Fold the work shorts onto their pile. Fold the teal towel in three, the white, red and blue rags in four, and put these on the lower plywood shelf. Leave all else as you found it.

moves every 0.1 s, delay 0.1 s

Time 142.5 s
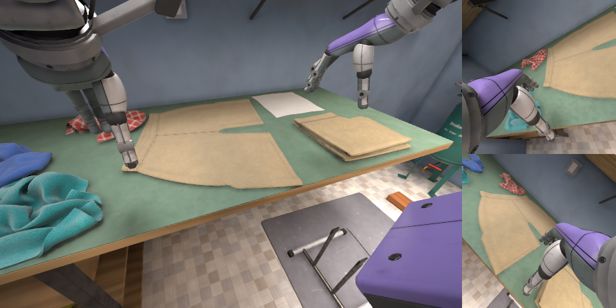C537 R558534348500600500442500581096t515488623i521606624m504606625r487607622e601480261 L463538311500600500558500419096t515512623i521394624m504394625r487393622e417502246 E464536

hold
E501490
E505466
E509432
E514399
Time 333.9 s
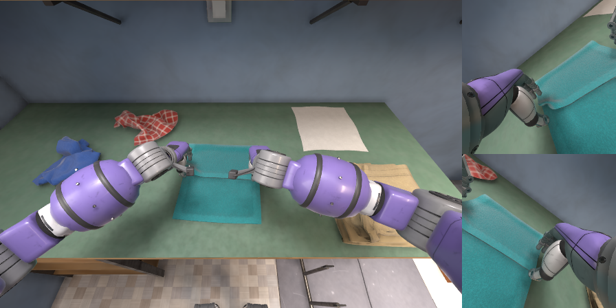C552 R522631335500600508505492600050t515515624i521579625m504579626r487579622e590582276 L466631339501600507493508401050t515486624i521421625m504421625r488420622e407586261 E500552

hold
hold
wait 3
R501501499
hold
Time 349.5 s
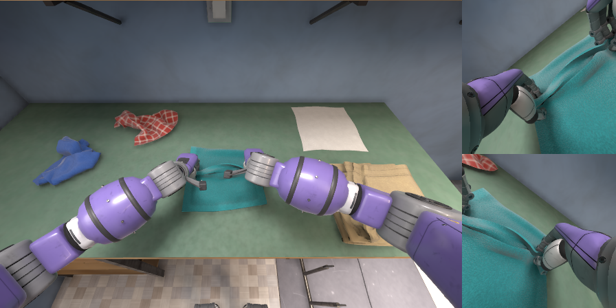C552 R519642341500600506505494600000t516542623i521558626m503555625r488550621e584585277 L471644339500599511493511401013t517460619i521435623m504429624r487426622e413593258 E500552

L500502503t499500501i500505499m500506500r500509500
L500503504t499504503i500503500m500503501r500507500
L500503504t499505503i500502501r500503500
L500503503t499507503i500498501m500499501r500499500
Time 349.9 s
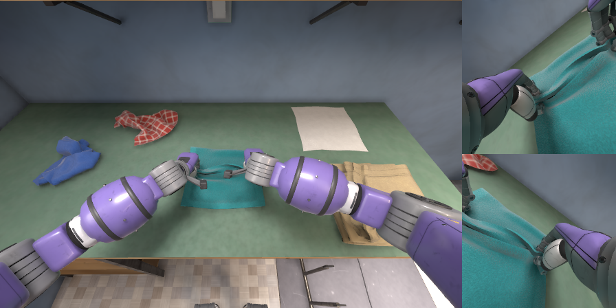C552 R519642341500600506505494600000t516542623i521558626m503555625r488550621e584585277 L471644340501599512493512401009t516460620i521438623m504435624r487435622e414593259 E500552

L499503503500500500500t499511503i501495502m500497502r500497500
L499503503t499512503i501493502
L499504503t499506502i500495502r500503500
L500504503t500494499i500502500m500501500r500505500
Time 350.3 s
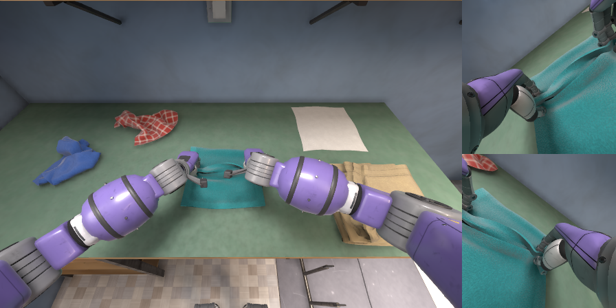C552 R519642341500600506505494600000t516542623i521558626m503555625r488550621e584585277 L471644342501599513493513401016t516467623i521436625m504435624r487434622e414593259 E500552

L499505503t501483495i499509498m500504499
L499504503t503472489i499515495m500507498r500503500
L499503503t503475490i499515495m500507498r500502500
L500503503i500515495r500502500
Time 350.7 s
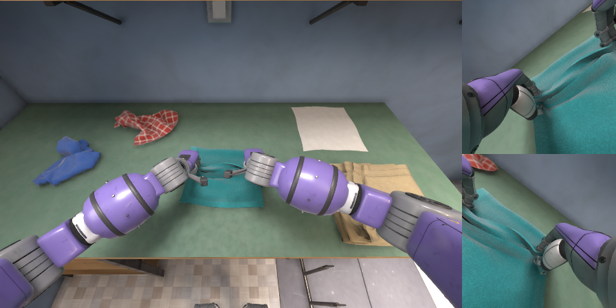C552 R519642341500600506505494600000t516542623i521558626m503555625r488550621e584585277 L471644343501599512493512401007t516460621i520438625m504438624r487439622e415593260 E500552

L500504503t503480491m500506498r500502500
L500504504t503479490i500515494m500507497r500502500
Lm500507498r500502500
L500503503
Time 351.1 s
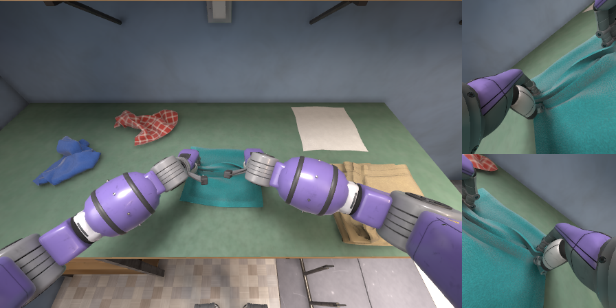C552 R519642341500600506505494600000t516542623i521558626m503555625r488550621e584585277 L471644344501599512493512401004t515459622i521440624m504440624r487441622e415593261 E500552

Lt503478490i499515495r500501500
Lr500501500
Lr500501500
Lt503477489i499516494m500507497r500502500
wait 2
R501500500 L499500501
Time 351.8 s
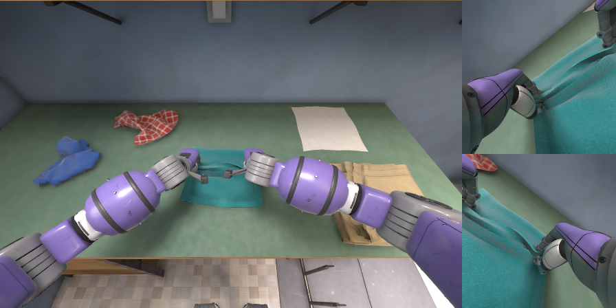C552 R519642341500600506505494600000t516542623i521558626m503555625r488550621e584585277 L471644344501599512493512401003t515459622i521440625m504441624r487443622e415593261 E500552

R501497499500500500500 L499496500
R502494499 L499493500500500500500
R501492499501500500500 L500491499
R500491499 L500490499
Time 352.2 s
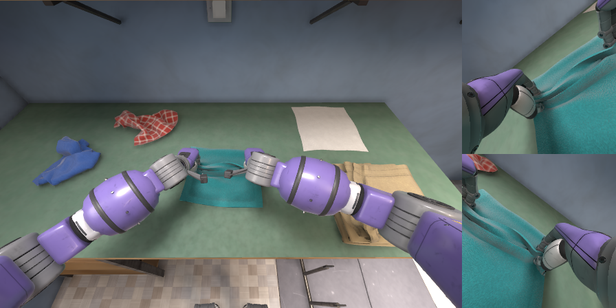C552 R520640341500600507505493600000t516542623i521558626m503555625r488550621e585585276 L471642344501599512493512401003t515458622i521440625m504441624r487444622e414592261 E500552

R500490498501500500500 L500489499
R501489498501500500500e504495503 L499488498
R501489498501500500500 L499487498
R500489498501500500500 L499487498501500500500
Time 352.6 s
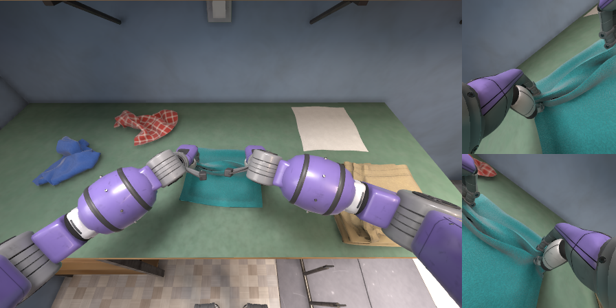C552 R520635340500600509505491600000t516542623i521558626m503555625r488550621e587583277 L471637343501599512493512401003t515458622i521440625m504441624r487444622e413591261 E500552

R500488498501500500500 L500487498
R500488498501500499500 L500487497
R500489498501500499500 L500487498m501508497
R500489498502500500500 L500488498
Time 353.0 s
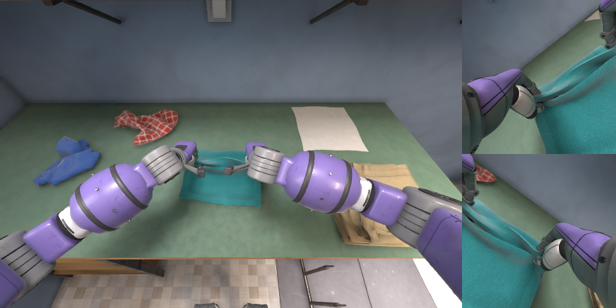C552 R520631339501600510505490599000t516542623i521558626m503555625r488550621e587582277 L471632342501599513493513401003t515458622i521440625m504441624r487444622e412590261 E500552

R501490498 L500488498
R501491498 L500489498t503477489i499517494
R500491499501500500500 L500490499
R500492499 L500492499r500501500
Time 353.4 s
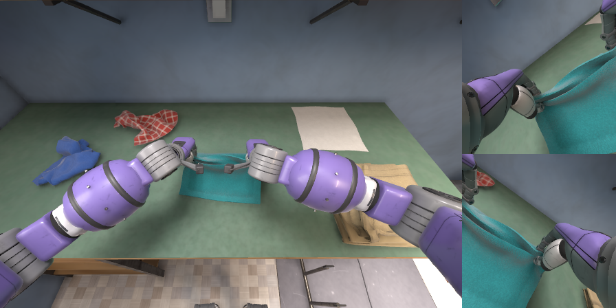C552 R520625338501599512505488599000t516542623i521558626m503555625r488550621e588581278 L471626341501599513493513401003t515458622i521440625m504441625r487444622e411589262 E500552

R500494499 L499493499t504476489i500517493
R500496499 L500495499
Lm500508497
Lt503475488r500501500
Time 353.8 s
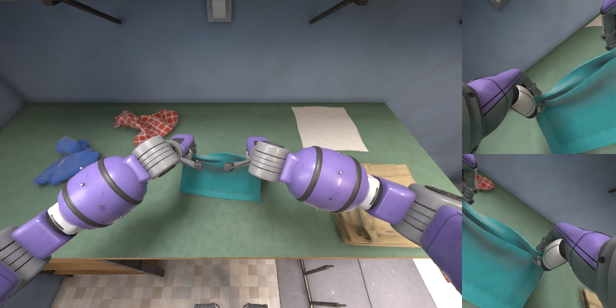C552 R520623338501599513505487599000t516543623i521558626m503555625r488550621e589581278 L471623341501599513493513401003t516458622i522440625m505440625r487445622e410588263 E500552

Li498518493m500509496
hold
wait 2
R500497501501500500500e498502496 L500497501501500500500
R499488502502500500500e491509483 L500488502502500500500e509500491
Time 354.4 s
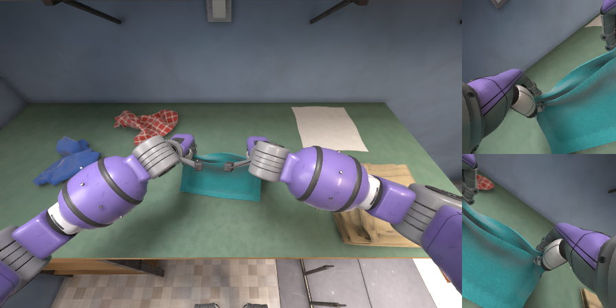C552 R520623338501599513505487599000t516543623i521558626m503555625r488550621e588582277 L471623341501599514493514401003t516458623i522440625m504441625r487446622e410588263 E500552

R500478502502500500500e482510471 L500478502502500500500e518499484
R501474501e477507466 L500473501e522494482
R500477500i499479491e474503466 L500477500e523491483
R500487498e472503468 L499487499e522493483
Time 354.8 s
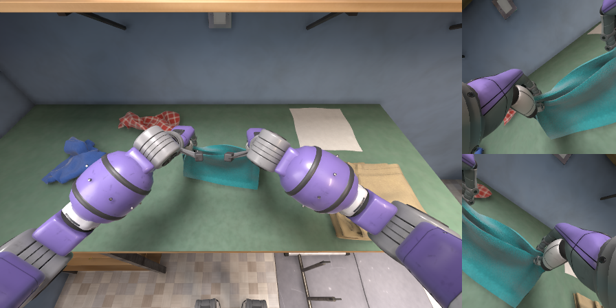C552 R520620347501599515505485599000t517542623i524558626m503555626r488550621e579593272 L471620350501599516493516402003t516458622i522440626m504440625r487446622e419595264 E500552

R500500497498500500500m501490495r500499500e474510472 L500501497498500500500e520501485
R500507497t501527487i491483493e480512481 L500507496e515506490
R500506498i490484493e491508492 Le506506496
hold
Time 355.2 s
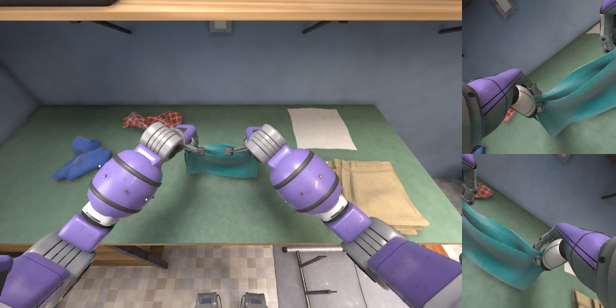C552 R520624350501599513505487599000t516543623i526556626m503555625r488549621e571599268 L471624352501599514493514401003t516458623i522440625m504441625r487446622e425598263 E500552

Ri493482492
Ri496480491 L500499501500500500500
hold
L500499500 E500497
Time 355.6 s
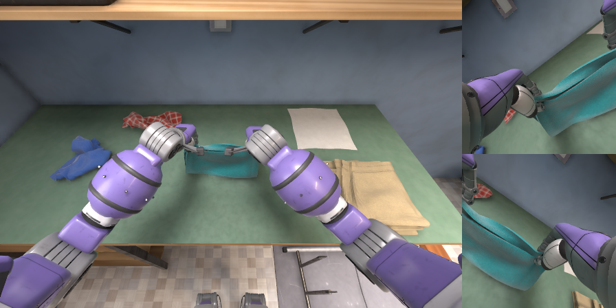C552 R520624350501599513505487599000t513543623i517558626m501555625r488549621e571599268 L471624353501599514493514401003t516458623i522440625m504440625r487446622e425598263 E500552

E498479
E494449
E490414
E487388
